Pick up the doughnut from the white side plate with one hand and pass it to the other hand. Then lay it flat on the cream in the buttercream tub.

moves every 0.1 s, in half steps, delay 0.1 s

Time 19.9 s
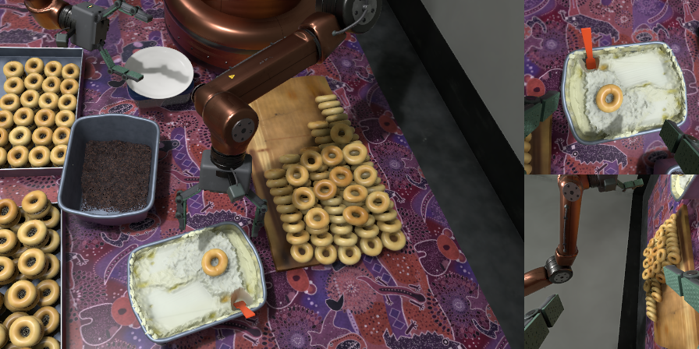C559 R463706447592500460483591461138e412662550 L511725343498592460400500505138e568652438

hold
hold
hold
hold
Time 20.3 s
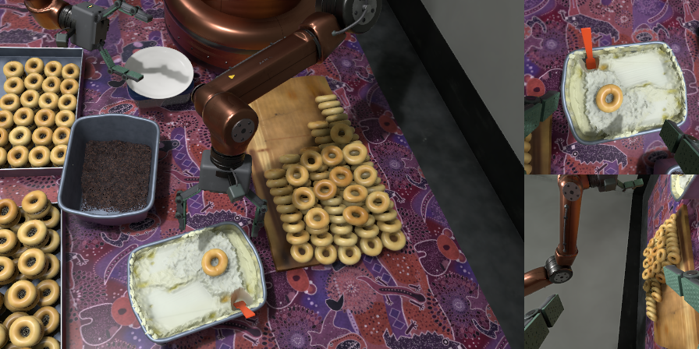C559 R463706447592500460483591461138e412662550 L511725343498592460400500505138e568652438

hold
hold
hold
hold
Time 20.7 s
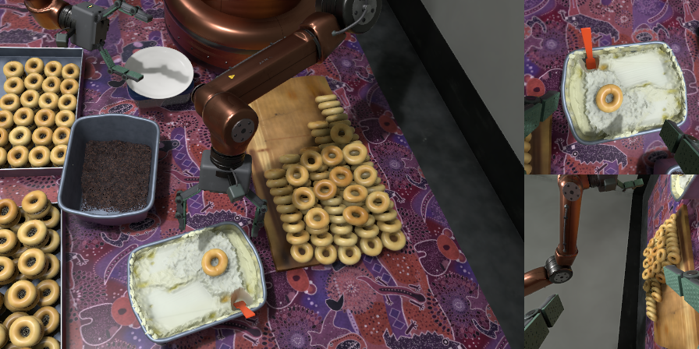C559 R463706447592500460483591461138e412662550 L511725343498592460400500505138e568652438

done
